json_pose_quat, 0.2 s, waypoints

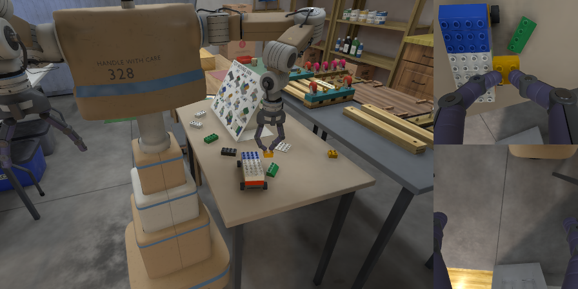R 319 -260 306, 0 0 -100, 0 100 0, 126, tips 0 -74 146, 0 74 147. L 282 353 132, 1 0 -100, 36 93 1, 6, tips 0 11 146, 0 -12 146. Base. Camera 876 -67 604, -78 30 -54, 38 93 -3
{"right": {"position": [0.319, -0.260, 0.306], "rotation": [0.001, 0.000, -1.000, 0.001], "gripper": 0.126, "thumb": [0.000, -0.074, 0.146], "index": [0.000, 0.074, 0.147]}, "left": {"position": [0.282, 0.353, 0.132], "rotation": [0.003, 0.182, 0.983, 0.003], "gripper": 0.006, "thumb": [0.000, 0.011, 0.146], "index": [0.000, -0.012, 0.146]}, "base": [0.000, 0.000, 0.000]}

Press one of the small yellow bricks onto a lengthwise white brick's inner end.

{"right": {"rotation": [0.001, 0.000, -1.000, 0.000]}, "left": {"position": [0.299, 0.311, 0.131], "rotation": [-0.001, 0.184, 0.983, -0.001], "gripper": 0.000, "thumb": [0.000, 0.000, 0.141], "index": [0.000, 0.005, 0.138]}}
